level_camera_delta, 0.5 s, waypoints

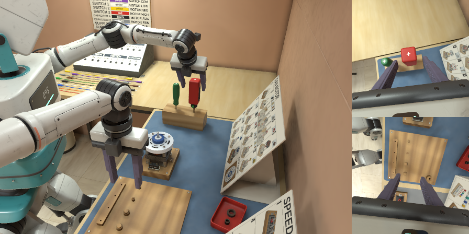R -135 538 508, 0 100 0, 96 0 -27, 60. L 70 506 992, 17 87 47, 94 0 -33, 75. Camera 716, 0 55 83, 100 0 0

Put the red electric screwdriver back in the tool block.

R500500500 L490452474500500500500
